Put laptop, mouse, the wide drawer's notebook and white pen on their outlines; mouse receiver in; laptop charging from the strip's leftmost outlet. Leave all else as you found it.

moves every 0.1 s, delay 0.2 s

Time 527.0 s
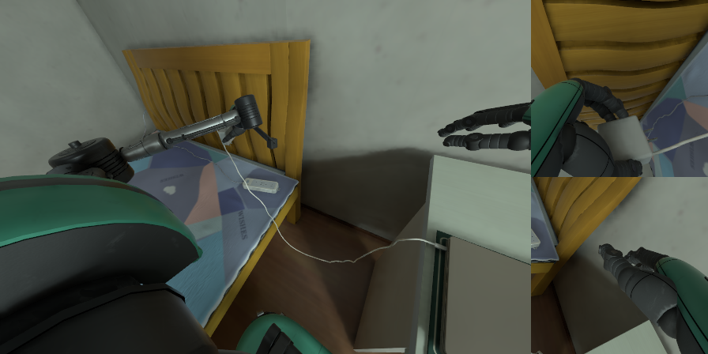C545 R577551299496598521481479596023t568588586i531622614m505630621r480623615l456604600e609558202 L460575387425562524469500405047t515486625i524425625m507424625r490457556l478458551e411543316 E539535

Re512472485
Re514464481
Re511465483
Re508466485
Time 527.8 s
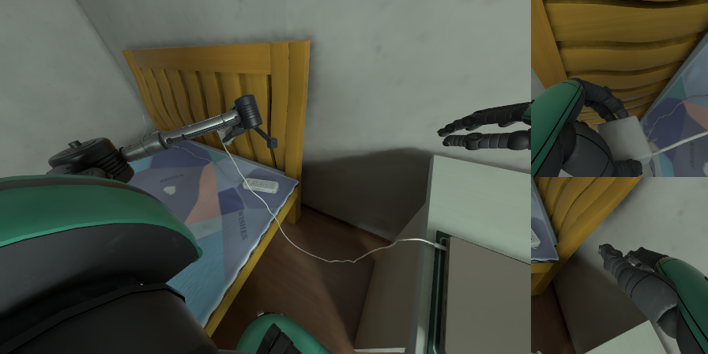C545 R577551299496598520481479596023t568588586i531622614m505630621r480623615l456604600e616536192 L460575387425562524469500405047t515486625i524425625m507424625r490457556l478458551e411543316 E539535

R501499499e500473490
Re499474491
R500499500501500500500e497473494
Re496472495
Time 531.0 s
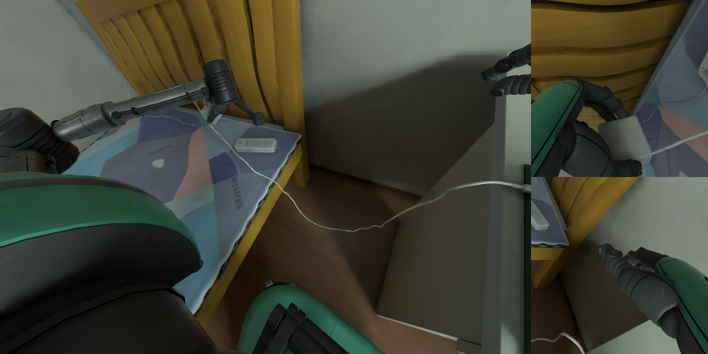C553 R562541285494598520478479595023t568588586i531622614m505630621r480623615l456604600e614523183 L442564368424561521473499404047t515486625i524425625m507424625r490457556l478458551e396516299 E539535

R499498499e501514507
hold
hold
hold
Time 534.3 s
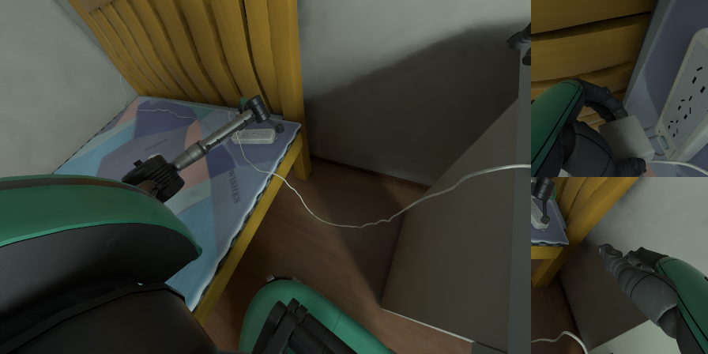C553 R561537283495598521477479595023t568588586i531622614m505630621r480623615l456604600e614526185 L445606398423561519476500403047t520486625i524424625m507425625r490457556l478458551e417561305 E539535

Lt504438467
L500499500
hold
Lt506436466i496533489m497529488
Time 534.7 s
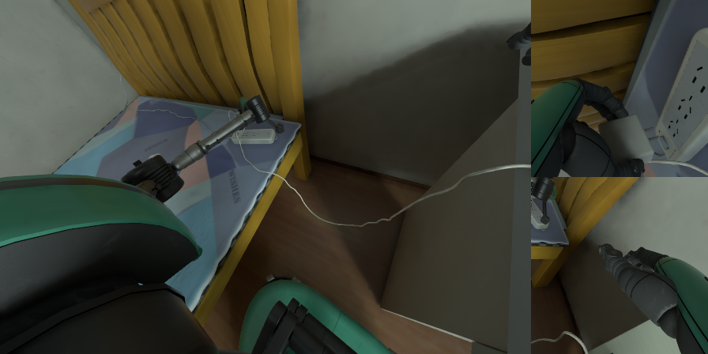C553 R561537283495598521477479595023t568588586i531622614m505630621r480623615l456604600e614526185 L445606398423561520476500403047t518486624i524424625m509424625r490457556l478458551e417561305 E539535

hold
hold
hold
hold
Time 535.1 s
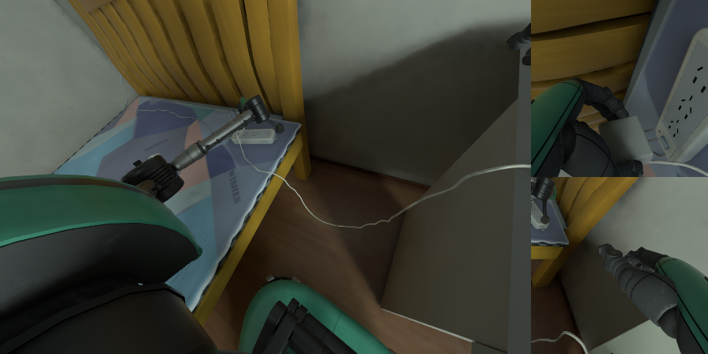C553 R561537283495598521477479595023t568588586i531622614m505630621r480623615l456604600e614526185 L445606398423561520476500403047t517486624i525425625m509424625r490457556l478458551e417561305 E539535

hold
L500500500
L497503501501500501500
L495507502501500502500
L494509502501500502500
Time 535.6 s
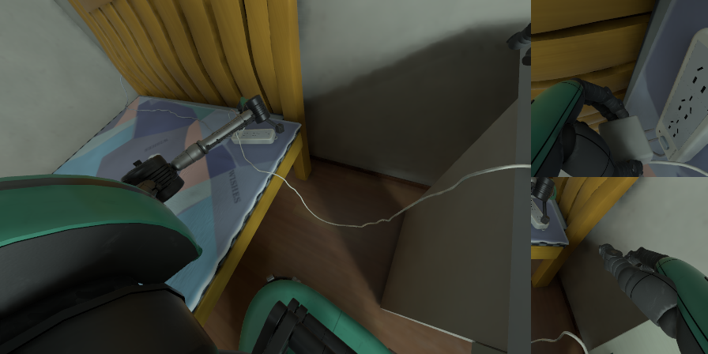C553 R561537283495598521477479595023t568588586i531622614m505630621r480623615l456604600e614526185 L445606398423561520475500403047t517486624i525425625m509424625r490457556l478458551e417562305 E539535

L495509503
L497510502
L498510500
L500507499
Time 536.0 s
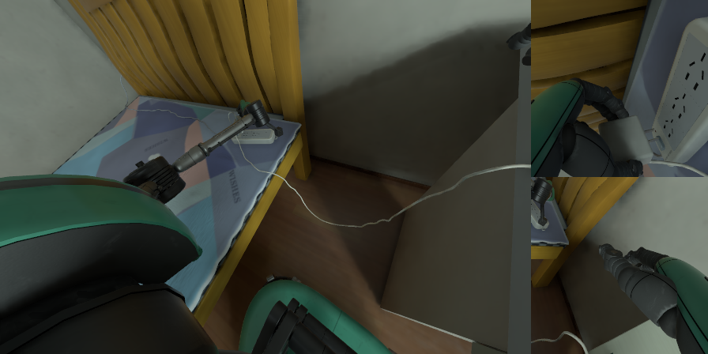C553 R561537283495598521477479595023t568588586i531622614m505630621r480623615l456604600e614526185 L442610399422559520476501403047t516486624i525425625m509424625r490457556l478458551e418563304 E539535

L500502500
hold
hold
hold
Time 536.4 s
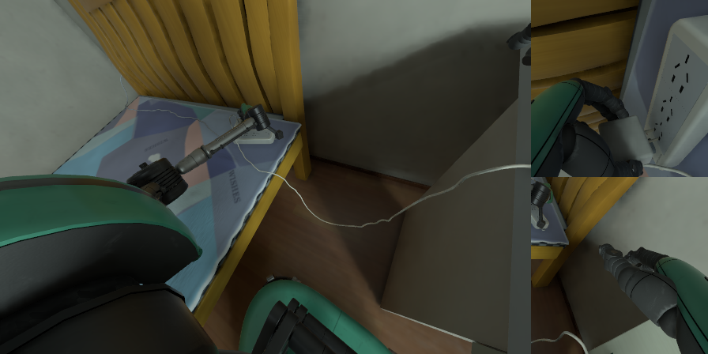C553 R561537283495598521477479595023t568588586i531622614m505630621r480623615l456604600e614526185 L442613399422559520476501403047t516486624i525425625m509424625r490457556l478458551e419564304 E539535

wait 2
L499500499e497497502
hold
L499500499
L501500500
L500502499
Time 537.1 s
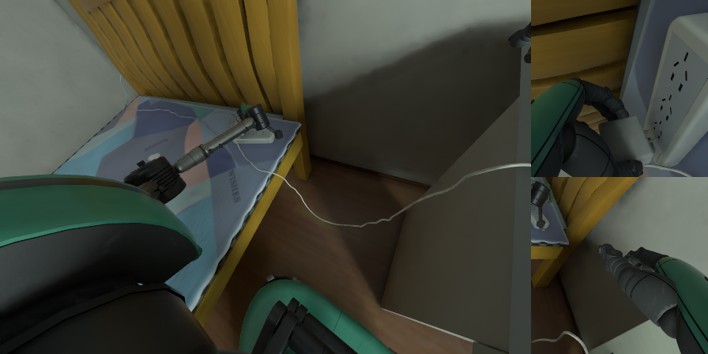C554 R561536283495598521477479595023t568588586i531622614m505630621r480623615l456604600e614526185 L441612399422559520476501403047t516486624i525425625m509424625r490457556l478458551e417562304 E539535

L500502500
L500503500
L500502500
L500502499
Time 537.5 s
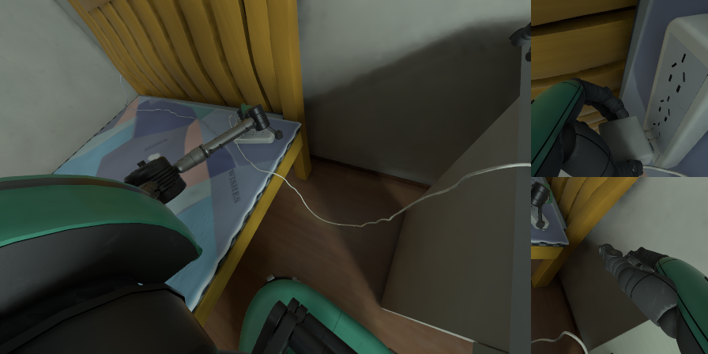C554 R561536283495598521477479595023t568588586i531622614m505630621r480623615l456604600e614526185 L441613399422559520476501403047t516486624i525425625m509424625r490457556l478458551e418563304 E539535

L500502499
hold
Lt509436465m496530487
hold
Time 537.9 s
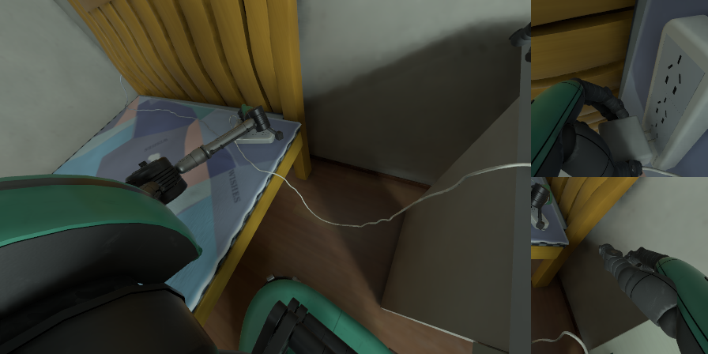C554 R561536283495598521477479595023t568588586i531622614m505630621r480623615l456604600e614526185 L442614399422559521476501403047t515486624i525425625m509424625r490457556l478458551e418563304 E539535

hold
hold
L499502500
L499504500
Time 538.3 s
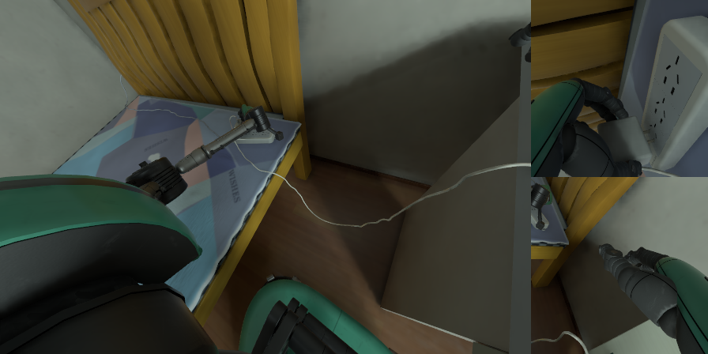C554 R561536283495598521477479595023t568588586i531622614m505630621r480623615l456604600e614526185 L442614399422559520476501403047t515486624i524425625m507424625r490457556l478458551e418563304 E539535

L499506500
L499507500
L499508500
L499506500
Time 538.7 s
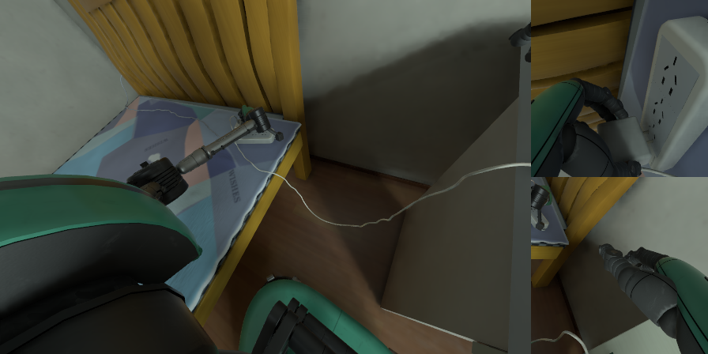C553 R561536283495598521477479595023t568588586i531622614m505630621r480623615l456604600e614526186 L442616399422559521476501403047t514486624i524425625m507424625r490457556l478458551e419564304 E539535

L500505499
hold
L499505500
hold
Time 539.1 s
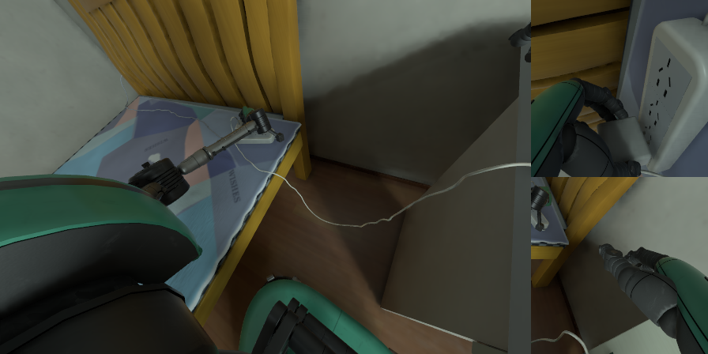C553 R561536283495598521477479595023t568588586i531622614m505630621r480623615l456604600e614526186 L442616399422559521476501403047t514486624i524425625m506424625r490457556l478458551e419564304 E539535

Lt512436465i497532489m499530486
L499506500
L499508500
hold
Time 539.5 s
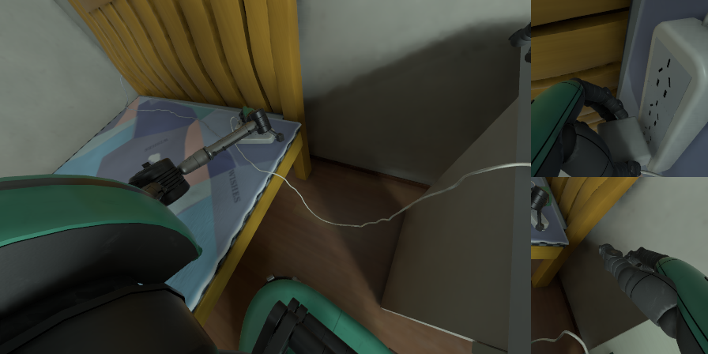C553 R561536283495598521477479595023t568588586i531622614m505630621r480623615l456604600e614526186 L442616399422559521476502403047t515486624i524425625m508424625r490457556l478458551e419564304 E539535

hold
hold
L498510499
L498511499
L498511499t509436467m497530487
